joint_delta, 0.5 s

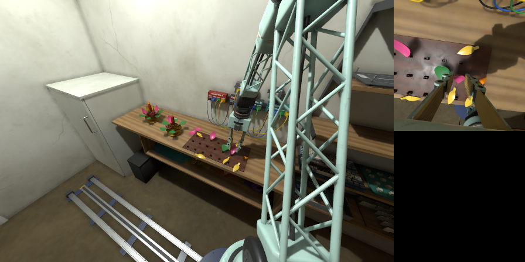R joints 27 31 121 1 31 21, 584 -273 64, -4 3 -100, -75 -66 1, 37. Torso joints 18. Base. Head -20 37. Camera 62 181 682, 75 -27 -60, -34 -94 0

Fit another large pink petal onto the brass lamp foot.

R499480491499530502497 B500500500
